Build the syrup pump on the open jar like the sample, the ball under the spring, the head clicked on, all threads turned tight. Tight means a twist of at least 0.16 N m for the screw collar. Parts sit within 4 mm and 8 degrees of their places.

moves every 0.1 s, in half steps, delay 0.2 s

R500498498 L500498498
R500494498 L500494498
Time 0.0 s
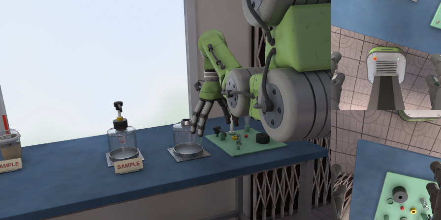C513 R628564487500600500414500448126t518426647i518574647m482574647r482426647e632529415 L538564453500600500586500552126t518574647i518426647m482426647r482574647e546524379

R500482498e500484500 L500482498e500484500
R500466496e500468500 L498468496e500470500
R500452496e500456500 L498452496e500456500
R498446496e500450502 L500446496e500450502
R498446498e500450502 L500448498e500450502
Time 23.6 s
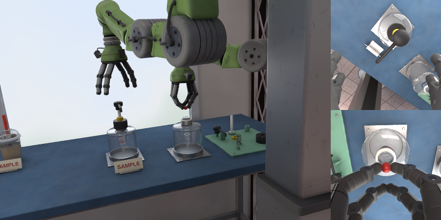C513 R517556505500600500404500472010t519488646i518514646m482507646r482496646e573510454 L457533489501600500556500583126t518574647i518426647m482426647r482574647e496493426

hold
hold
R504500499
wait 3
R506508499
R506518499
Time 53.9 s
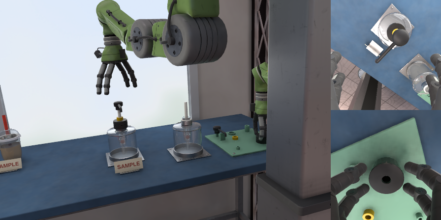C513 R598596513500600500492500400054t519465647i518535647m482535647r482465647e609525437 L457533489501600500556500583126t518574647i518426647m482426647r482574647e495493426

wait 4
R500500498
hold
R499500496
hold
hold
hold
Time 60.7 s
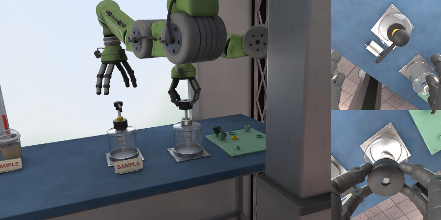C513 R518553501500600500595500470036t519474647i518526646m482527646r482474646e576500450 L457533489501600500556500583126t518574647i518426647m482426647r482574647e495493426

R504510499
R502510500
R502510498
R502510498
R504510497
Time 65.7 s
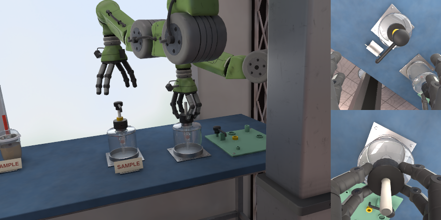C513 R518566501500600500440500580036t519474646i518526646m482526646r482474647e576518451 L457533489501600500556500583126t518574647i518426647m482426647r482574647e495493426

R502500498500546500500i501487497m501488497r501514497
R502500498500514500500i501488496m501488496r501514496
Ri501487496m501487496r501514496
Ri501487497m501487497r501513496
Rt500505499i501493499m501493499r501507499
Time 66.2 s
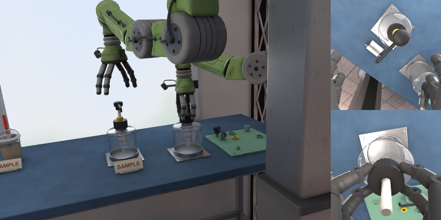C513 R518566501500600500485500599036t519474646i518526646m482527646r482474647e575519451 L457533489501600500556500583126t518574647i518426647m482426647r482574647e495493426

Rt500501500i500499500m500499500r500501500
Rt500499500i500501500m500501500r500499500
Rt500498500i500501500m500501500r500499500
Rt500498500i500502500m500502500r500498500
Rt500497500i500502500m500502500r500497500
Rt500496500i500504500m500504500r500496500
Rt500498500
Rt500499500m500502500r500497500
Rr500499500
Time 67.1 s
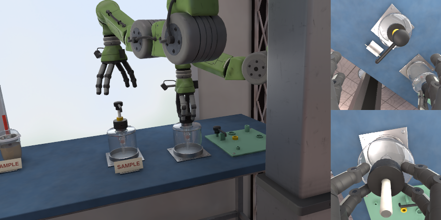C513 R518566501500600499485501599046t519469646i518531647m482531646r482469647e575519451 L457533489501600500556500583126t518574647i518426647m482426647r482574647e495493426

Rt500499500
hold
R502498500500480500500
R502498500500440500500
R502500498500408500500
R504500497500396500500
R504498499500392502500
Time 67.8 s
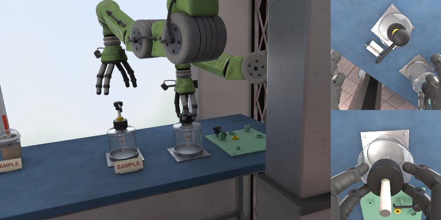C513 R518566501500600500475500597048t519468646i518532647m482532646r482468647e575519451 L457533489501600500556500583126t518574647i518426647m482426647r482574647e495493426

R504498499500392502500
R504498497500394500500
R502498498500394500500
R502498500500392500500
R502500500500392500500
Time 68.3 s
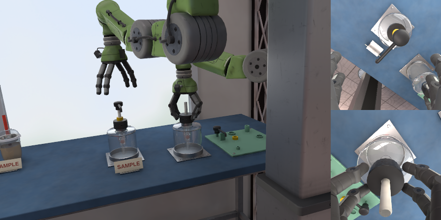C513 R518566501500600500404500528048t519468646i518532647m482532646r482468647e576518451 L457533489501600500556500583126t518574647i518426647m482426647r482574647e495493426

R502498500500392500500
R504498497500394500500
R504498497500394500500
R504500497500392500500
R502498500500392500500
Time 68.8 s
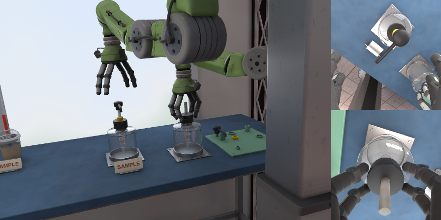C513 R518566501500600500423500437048t519468646i518532647m482532646r482468647e576515450 L457533489501600500556500583126t518574647i518426647m482426647r482574647e495493426

R502500498500394500500
R502498498500394500500
R504498497500392500500e500480500
R504498499500392500500
R504498499500394502500
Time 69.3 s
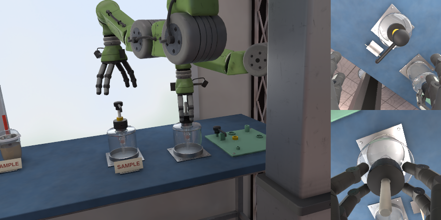C513 R518567501500600500508500400048t519468646i518532647m482532646r482468647e576513450 L457533489501600500556500583126t518574647i518426647m482426647r482574647e495493426

R504500499500394500500
R502498498500392500500
R502498498500392500500
R502498498500394500500
R502498500500394500500
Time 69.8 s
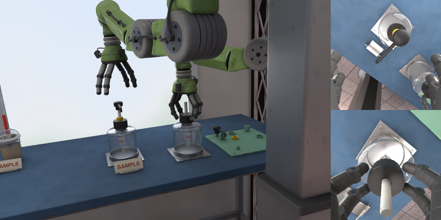C513 R518566501500600500587500450048t519468646i518532647m482532646r482468647e576509450 L457533489501600500556500583126t518574647i518426647m482426647r482574647e496493426

R502498500498392500500
R504498497498392500500
R504498497500392502500
R504498499500394502500
R504500499500394500500
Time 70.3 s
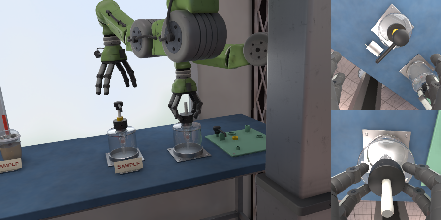C513 R518566501501600499594500534048t519468646i518532647m482532646r482468647e576506450 L457533489501600500556500583126t518574647i518426647m482426647r482574647e496493426

R502498498500394500500
R502498498500392500500
R502498500500412500500e498476502
R504500499500452500500
R504498497
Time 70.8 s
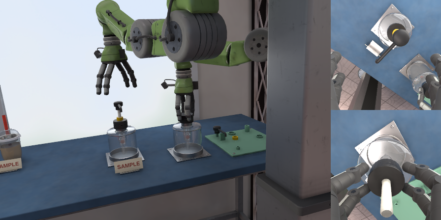C513 R518566501500600500526500597048t519468646i518532647m482532646r482468647e576502450 L457533489501600500556500583126t518574647i518426647m482426647r482574647e496493426

hold
hold
Rt500505500i500495500m500495500r500505500
hold
Rt500505500i500495500m500495500r500505500
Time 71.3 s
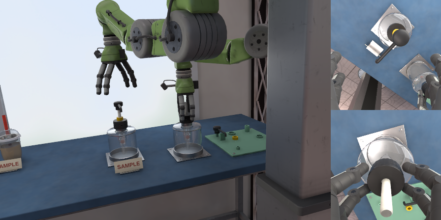C513 R518566501500600500495500600048t519468646i518532647m482532646r482468647e577500450 L457533489501600500556500583126t518574647i518426647m482426647r482574647e496493426

Rt500505500i500495500m500495500r500506500
Rt500502500i500499500m500500501r500501500
Rt499503499i500495499m500495499r500506498
Rt499506498i500489497m500489497r500511497
Rt500509498i500485496m500485496r500515496
R502498500500520500500t500508498
R502498500500560500500m500487496
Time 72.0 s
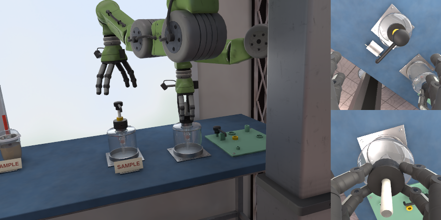C513 R518566501500600500495500600037t518474646i518527647m482527647r482473647e576500450 L457533489501600500556500583126t518574647i518426647m482426647r482574647e496493426

R502498498500592502500
R502498498500606502500
R502500498500608500500
R502498498500606500500
R502498498500606500500
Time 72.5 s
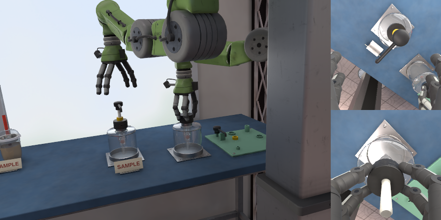C513 R518567501500600500558500582036t519474646i518526646m482526646r482473647e577503450 L457533489501600500556500583126t518574647i518426647m482426647r482574647e496493426

R502498498500608500500
R502498498500608500500
R502498498502606500500
R502498498502608500500
R502498498500608500500
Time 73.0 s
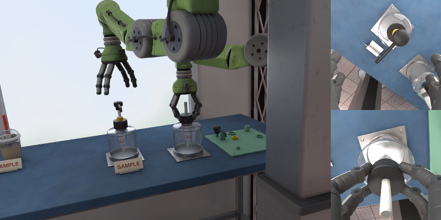C513 R518567501500600499600500509036t519474646i518526646m482526646r482473647e577507450 L457533489501600500556500583126t518574647i518426647m482426647r482574647e496493426

R502498498500608500500
R502498498500606500500
R502498498500606500500
R502498498500608500500
R500498498500608500500
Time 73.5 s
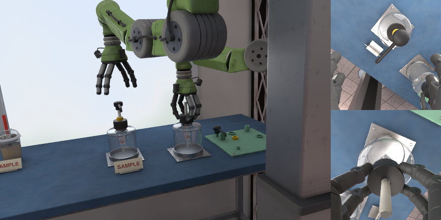C513 R519567501500600500564500423036t519474646i518526646m482526646r482473647e577510450 L457533489501600500556500583126t518574647i518426647m482426647r482574647e496493426

R500498500500608500500
R502498500500606500500
R502498500500606500500
R502500500500608500500
R502498498500608500500
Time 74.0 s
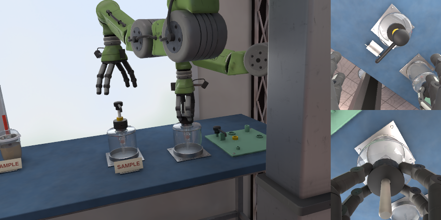C513 R519567501500600500473500404036t519474646i518526646m482526646r482473647e576513450 L457533489501600500556500583126t518574647i518426647m482426647r482574647e496493426

R502498500500608500500
R502498500500608500500
R502498500500606500500
R502498500500606500500
R502498498500608500500
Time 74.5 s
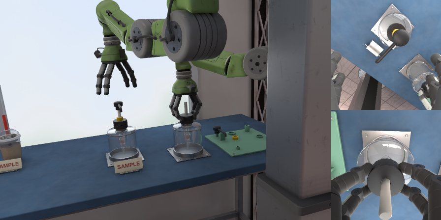C513 R518567501500600500405500468036t519474646i518526646m482526646r482473647e576516450 L457533489501600500556500583126t518574647i518426647m482426647r482574647e496493426

R502498498502608500500
R502498500502606500500
R502498500500608500500t500509497i499488496m499489497
R502498498500608502500
R502498498500608502500
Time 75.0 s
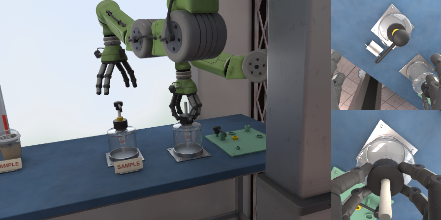C513 R518567501501600500425501566036t519474646i518526646m482526646r482473647e575518451 L457533489501600500556500583126t518574647i518426647m482426647r482574647e496493426

R502498498500588500500
R502498500500546500500
R502498498500514500500
hold
hold
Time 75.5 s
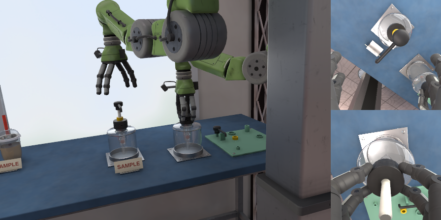C513 R518568501500600499485501599036t519474646i518526646m482526646r482473647e575519451 L457533489501600500556500583126t518574647i518426647m482426647r482574647e496493426

hold
Rt500506498i499490498m499490498r499511497
Rt500502499i500496499m500496499r500504499
Rt500499500i500501500m500501500r500499500
Rt500499500i500501500m500501500r500499500
Rt500499500i500502500m500502500r500498500
Rt500498500i500502500m500502500r500498500
Rt500496500i500504500m500504500r500496500
Rt500497500i500503500r500497500
R504498499t500498500i500501500
Rt500499500i500501500
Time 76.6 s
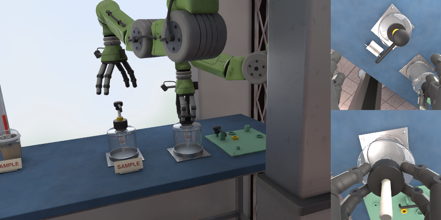C513 R518567501500600499485501599043t519471646i518530646m482530646r482469647e575519451 L457533489501600500556500583126t518574647i518426647m482426647r482574647e496493426

Rt500499500
hold
R502498498502496500500
R502498498500460500500t500499500
R502500498500416500500
R504500499500392500500
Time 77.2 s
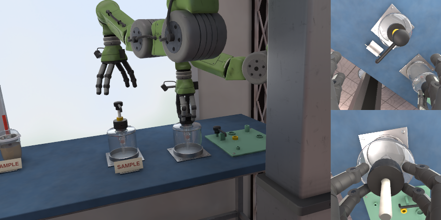C513 R518567501500600500484500599048t519468646i518532646m482532646r482468647e575519451 L457533489501600500556500583126t518574647i518426647m482426647r482574647e496493426

R504498499500386502500
R504498499500386502500
R502498498500386500500
R502500498500386500500
R502498500500386500500
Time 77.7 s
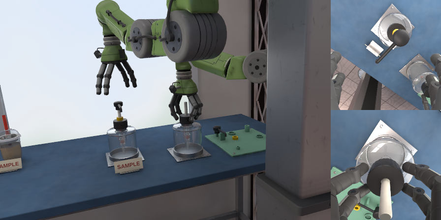C513 R518567501500600500413500549048t519468646i518532646m482532646r482468647e576518451 L457533489501600500556500583126t518574647i518426647m482426647r482574647e496493426

R504498499500388500500
R504498497500388500500e500482500
R504498497500386500500
R502498498500386500500
R502498500500386500500
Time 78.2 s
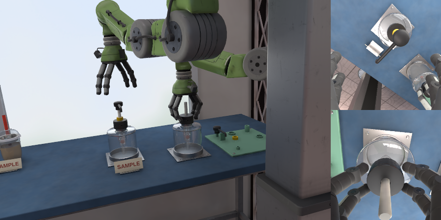C513 R518568501500600500412500452048t519468646i518532646m482532646r482468647e576516450 L457533489501600500556500583126t518574647i518426647m482426647r482574647e496493426

R502498498500386500500
R502498498500386500500
R502498498500388500500
R504498499500388500500
R504500499500392500500
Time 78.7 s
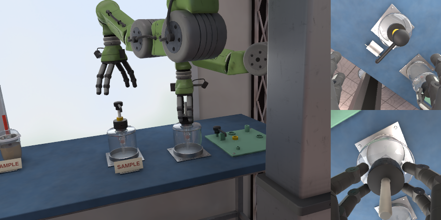C513 R518567501500600500486500401048t519468646i518532646m482532646r482468647e576512450 L457533489501600500556500583126t518574647i518426647m482426647r482574647e496493426

R504500499500426500500
hold
hold
R502498498500500502500
hold
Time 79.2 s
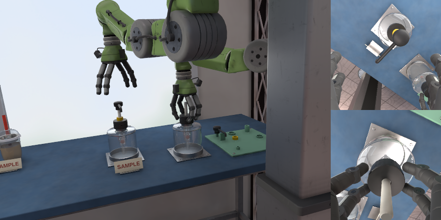C513 R518568501501600500564499423048t519468646i518532646m482532646r482468647e576510450 L457533489501600500556500583126t518574647i518426647m482426647r482574647e496493426

hold
Rt500501500i500498500m500498500r500502499
Rt500504500i500495500m500495500r500505500
Rr500505500
Rt500504500i500495500m500495500r500504500
Rt500504500i500501500m500496500r500505500
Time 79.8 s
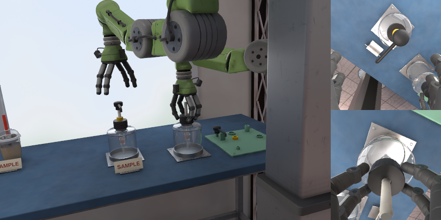C513 R518568501500600500564500423043t519470646i518530646m482529646r482471646e576511450 L457533489501600500556500583126t518574647i518426647m482426647r482574647e496493426

Rt500504500i500501500m500501500r500501500
Rt500501500i500496499m500497499r500503499
Rt500504499i500489498m500491498r500508498
Rt500507498i500484496m500485496r500513496
Rt500508497r500513496
R502498500500506500500t499508498
R502498500500540500500m500488497
R502498500500582500500
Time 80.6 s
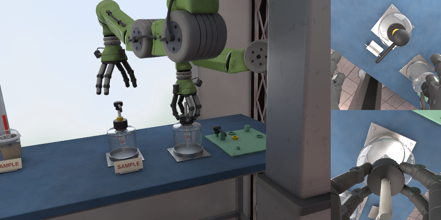C513 R518568501500600500564500423037t519474646i518527646m482525646r482474646e577511450 L457533489501600500556500583126t518574647i518426647m482426647r482574647e496493426

R502498500500608500500
R502498500500614500500
R502498500500614500500
R502498498500612500500
R504498497500612500500
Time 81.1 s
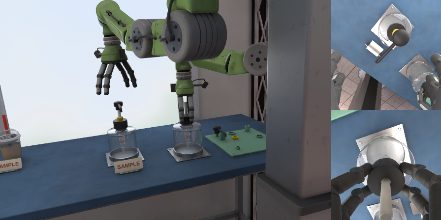C513 R518568501500600500500500400037t518474646i518527646m482526646r482474646e576513450 L457533489501600500556500583126t518574647i518426647m482426647r482574647e496493426

R502498498500614500500
R502498498500614500500
R502498498502610500500
R502496498500586500500
R502496498500560500500
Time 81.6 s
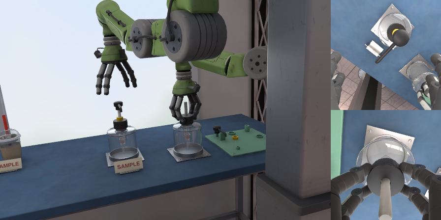C513 R518568501500600499415500448037t518473646i518527646m482525646r482474646e576516450 L457533489501600500556500583126t518574647i518426647m482426647r482574647e496493426

R502498498500546500500
R502496498500544500500i500489497r500513497
R504496497500542500500
R502496498500542500500
R502498498500542500500
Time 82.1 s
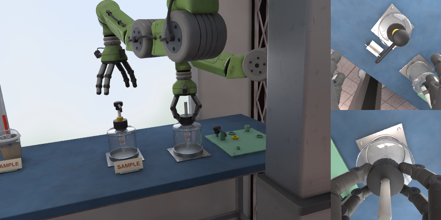C513 R518568501500600500400500507037t518473646i518526646m482525646r482474646e576517451 L457533489501600500556500583126t518574647i518426647m482426647r482574647e496493426

R502498498500542500500t501509497r500511497
R502498498500500500500
hold
hold
hold
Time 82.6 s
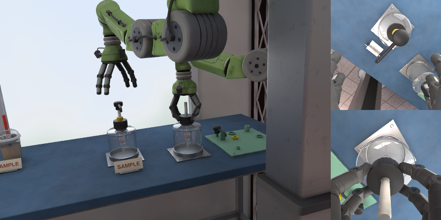C513 R518568501500600500403501524038t519472646i518526646m482525646r482475646e575517451 L457533489501600500556500583126t518574647i518426647m482426647r482574647e496493426

hold
R501498496500502500500
R501494496500512500500
R501494496500522500500
R502494498500518500500
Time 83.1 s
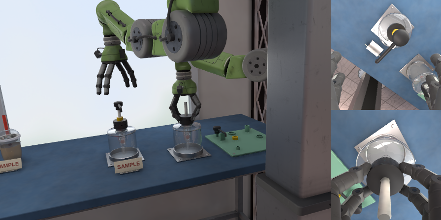C513 R518568501500600500403501526038t519472646i518526646m482525646r482475646e576517451 L457533489501600500556500583126t518574647i518426647m482426647r482574647e496493426

hold
hold
hold
R502498498500500500500 L504492497
hold
L502496498
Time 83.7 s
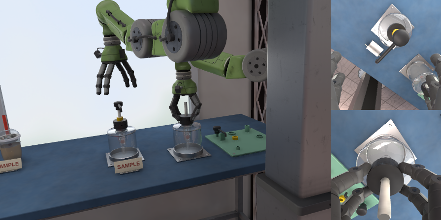C513 R518568501501600499406501533038t519472646i518526646m482525646r482475646e575517451 L457533489501600500556500583126t518574647i518426647m482426647r482574647e496493426

L502500498
Rt499509498i500491498m500491497r500508498
R504496497500506500500t500504499i500496499m500496499r500504499
R504494497500508500500t500499500i500501500m500501500r500499500
R502494498i500501500m500501500
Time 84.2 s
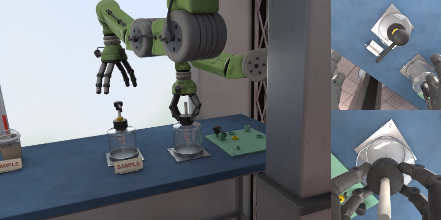C513 R518568501501600499405501532038t519472646i518526646m482525646r482475646e575517451 L457532489501600500556500583126t518574647i518426647m482426647r482574647e496493426

Rt500498500i500501500m500501500r500498500
Rt500498500i500502500m500502500r500498500
Rt500497500i500503500m500503500r500498500
Rr500498500
Rt500500499
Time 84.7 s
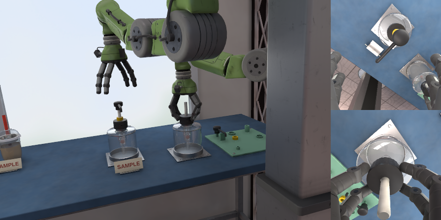C513 R518567501501600499406501535043t519469646i518528646m482527646r482472646e575517451 L457532489501600500556500583126t518574647i518426647m482426647r482574647e496493426

Rt500501500
R504498499
R504488499
R504474497i500501500m500502500r500498500
R502458498
R502446498t499499500i500501500m500502500
